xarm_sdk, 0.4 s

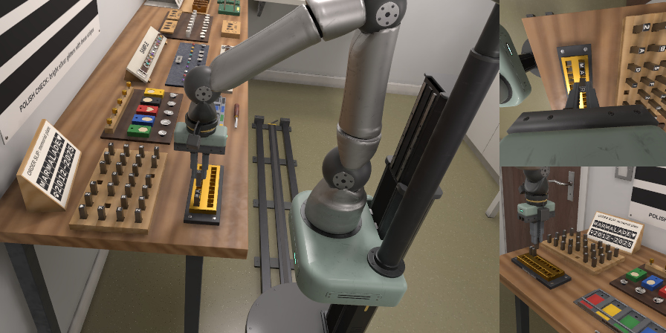R 394 35 97, 0 0 -100, 100 -1 0, 11. Base. Camera 351 772 687, -8 -79 -60, -99 1 11
arm.set_servo_cartesian([394.0, 35.4, 97.2, -180.0, 0.0, 89.5])
arm.set_gripper_position(84)
base.move(0.0, 0.0, 0.0)

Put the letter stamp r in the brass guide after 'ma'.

arm.set_servo_cartesian([394.6, 34.6, 65.0, -180.0, 0.0, 89.5])
arm.set_gripper_position(0)
base.move(0.0, -0.2, 0.0)
